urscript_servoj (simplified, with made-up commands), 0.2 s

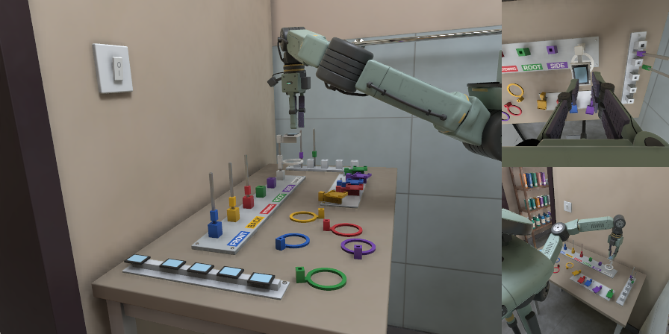R joints -27 115 80 82 66 103 -58, 733 -164 193, -1 0 -100, -2 -100 0, 22. Torso joints 609. Base. Camera 364 935 324, 42 -88 -22, -90 -42 -5
servoj([-0.4787, 2.0110, 1.3965, 1.4263, 1.1461, 1.7936, -1.0164])
rq_move(208)
set_torso([0.609])
set_base([0.000, 0.000, 0.0000])

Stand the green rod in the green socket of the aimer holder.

servoj([-0.3419, 2.0181, 1.4335, 1.3533, 1.1488, 1.7868, -1.0596])
set_base([0.000, 0.000, -0.0001])
